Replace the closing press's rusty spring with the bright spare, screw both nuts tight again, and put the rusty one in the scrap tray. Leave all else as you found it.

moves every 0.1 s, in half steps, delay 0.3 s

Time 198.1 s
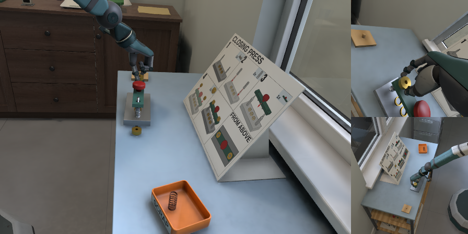C531 R481602479500600500587500550006t501530625i529558625m507544571e394501426

Rt513509497i493490496
Rt512510497i494490496
Rt511511497i496489496
Rt504500500i496500500
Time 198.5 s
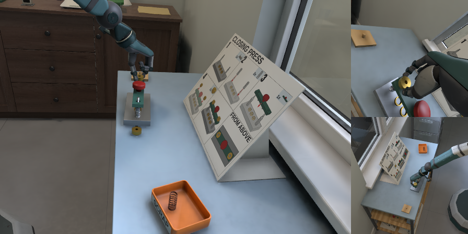C531 R481602479500600500587500550012t508526625i522563626m507544571e394501426

Rt502497500i498503500
Rt501495500i499504500
Rt498497499i502503499
Rt492499500i508501500
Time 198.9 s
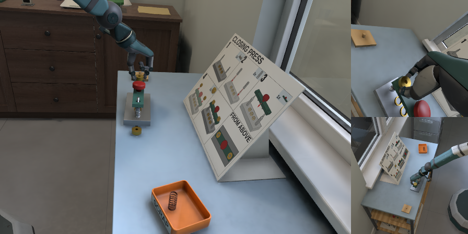C531 R481602479500600499587500550015t514524625i516565626m507544571e394501425

R500500500t486504500i514497500
Rt484508500i515493500
Rt490509500i509492500
Rt499510500i501490499
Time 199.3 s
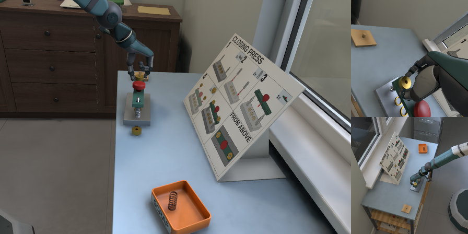C531 R481602479500600499587500550020t510521624i520568625m507544571e394501426

Rt507512499i494488497
Rt510512498i493488496
Rt510507499i494491497
Ri494491497
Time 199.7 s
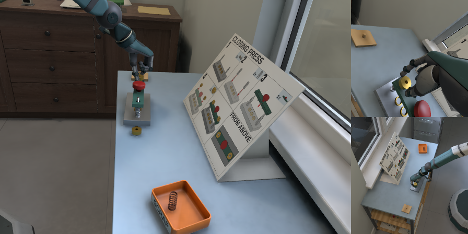C531 R481602479500600499587500550006t499530625i531558625m507544571e394501426

Rt510506499i493492496
Rt511507498i492492496
Rt512507498i492492496
R500500498500502500500t513509497i493491496
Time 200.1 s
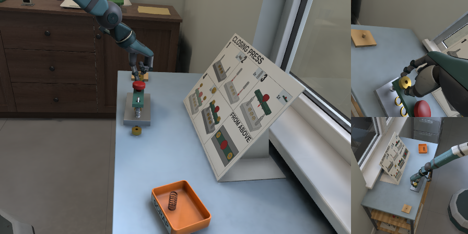C531 R481602479500600500587500550006t502530624i529558626m507544571e394501426

Rt512510497i494490496
Rt511511497i495489496
R500498500500500500500t509512497
Rt504498500i498501500
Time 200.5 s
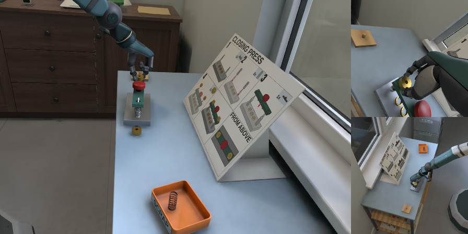C531 R481602479500600500587500549013t508526624i521563626m507544571e394501426

Rt502496500i500504500
Rt500496500i501504500
Rt495498500i506502500
Rt488502500i512498500
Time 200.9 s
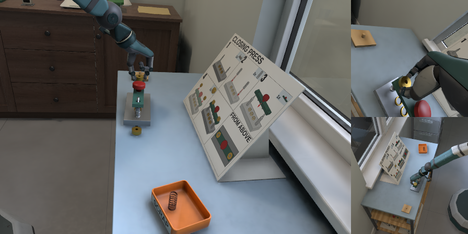C531 R481602479500600500587500549016t514523624i515565625m507544571e394501425

Rt484506500i515494500
Rt487508500i511492500
Rt495509500i504492499
Rt504511500i497489498
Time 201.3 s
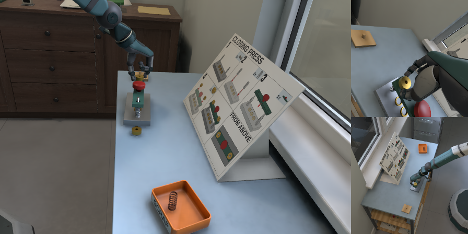C531 R481602479500600500587500549017t504523624i527565626m507544571e394501426

Rt509513499i493488497
Rt511507500
Ri494492497
Rt510506499i494492496
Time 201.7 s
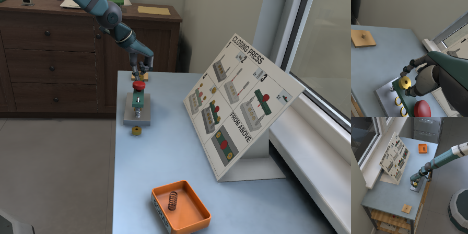C531 R481602479500600500587500549004t500531624i531557625m507544571e394501425

Rt511507498i493492496
Rt512507498i493492496
Rt513508497i493492496
Rt512509497i493491496
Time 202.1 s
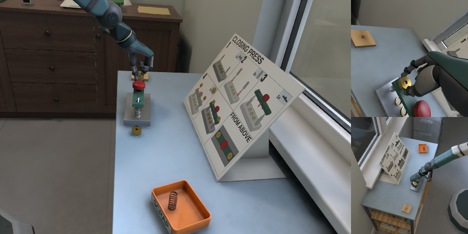C531 R481602479500600500587500549007t502529625i528559625m507544571e394501425

Rt511511497
Rt510512497i496489497
Rt505500500i497501500
Rt503497500i498504500
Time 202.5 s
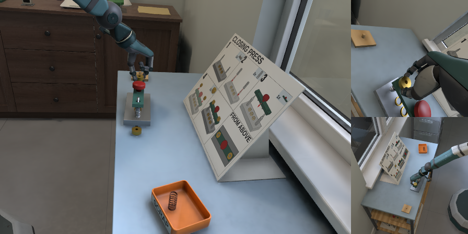C531 R481602479500600500587500549013t510525624i519563625m507544571e394501426

Rt502496500i500504500
R500500500t498497500i504503500
Rt491500500i510500500
Rt484505500i514495500
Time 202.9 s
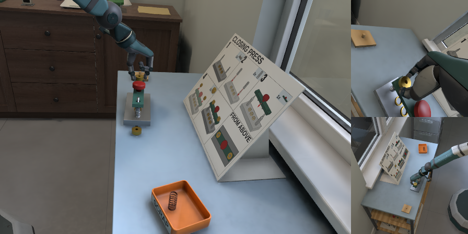C531 R481602479500600500587500549017t514522624i515566625m507544571e394501425

Rt485508500i514493500
Rt491509500i507492500
Rt501510499i499490498
Rt508512499i494488497
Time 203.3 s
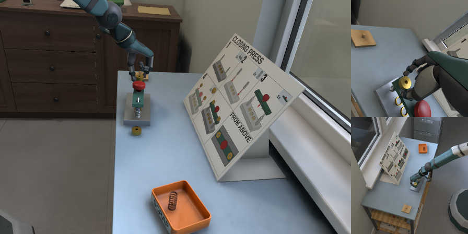C531 R481602479500600500587500549015t501524625i529564626m507544571e394501426

Rt510511499i493488497
Rt510506500i494491497
Ri494492497
Rt511506499i493492496
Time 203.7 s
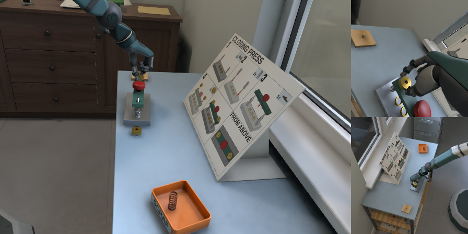C531 R481602479500600500587500549004t500532624i530557625m507544571e394501426

Rt512507498i493492496
Rt512507498i492492496
Rt513509497i493491496
Rt512510497i494490496
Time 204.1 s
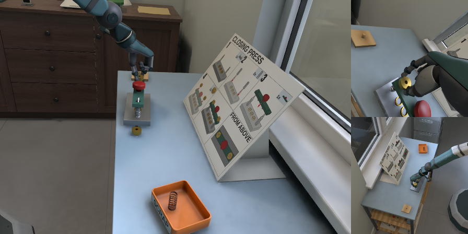C531 R481602479500600500587500549007t503529625i527559626m507544571e394501426

Rt511511497i496489496
hold
Rt503498500i497502500
Rt502496500i499505500
